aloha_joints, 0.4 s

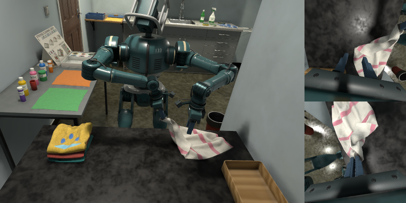R joints 91 11 -99 103 -91 61 7, 364 99 907, -1 34 -94, 100 -8 -4, 4. L joints 92 42 -90 86 -85 89 -53, 520 209 954, -2 -8 -100, -99 13 1, 42. Torso joints 370. Base. Camera 1255 -31 1540, -85 6 -52, 3 100 8
[1.600, 0.728, -1.564, 1.503, -1.486, 1.556, -0.927, 0.39, 1.594, 0.194, -1.729, 1.806, -1.590, 1.065, 0.127, 0.04, 0.370, 0.000, 0.000, 0.000]

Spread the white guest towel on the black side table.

[1.498, 0.853, -1.592, 1.656, -1.541, 1.458, -1.015, 0.38, 1.594, 0.194, -1.729, 1.806, -1.590, 1.065, 0.124, 0.00, 0.370, 0.000, 0.000, 0.000]
